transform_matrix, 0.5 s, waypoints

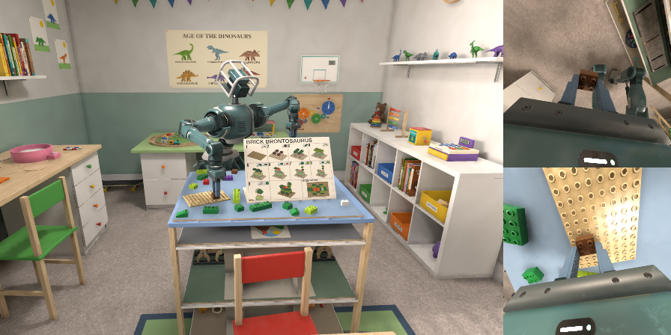R 422 -625 45, 0 0 -100, -89 46 0, 30. L 329 252 130, -1 -1 -100, -15 -99 1, 30. Base. Camera 1320 -1566 584, -57 77 -31, 80 59 0
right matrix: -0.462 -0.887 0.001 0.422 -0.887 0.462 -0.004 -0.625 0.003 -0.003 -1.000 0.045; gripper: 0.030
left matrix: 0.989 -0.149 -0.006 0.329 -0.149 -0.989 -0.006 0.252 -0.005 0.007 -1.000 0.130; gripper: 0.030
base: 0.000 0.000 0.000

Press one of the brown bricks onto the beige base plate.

right matrix: -0.464 -0.886 0.001 0.421 -0.886 0.464 -0.002 -0.627 0.001 -0.001 -1.000 0.043; gripper: 0.000
left matrix: 0.989 -0.149 -0.006 0.330 -0.149 -0.989 -0.006 0.252 -0.005 0.007 -1.000 0.129; gripper: 0.000
